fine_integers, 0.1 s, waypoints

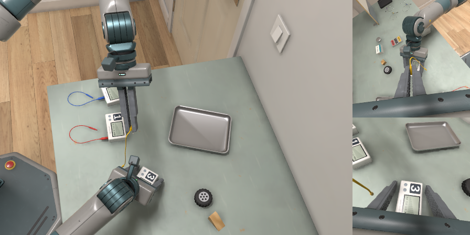R 598 258 20, 4 62 -78, 100 -6 0, 78. L 533 273 259, 39 -46 -80, -89 -40 -20, 7. Camera 795 -156 1154, -16 49 -86, 89 45 9
59767,25793,2046,-18928,-17902,-6645,7833,53284,27295,25916,23219,-16175,9200,651

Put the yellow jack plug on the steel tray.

59591,25418,4600,-18916,-17836,-6581,7833,55101,30234,25989,23219,-16177,9202,0
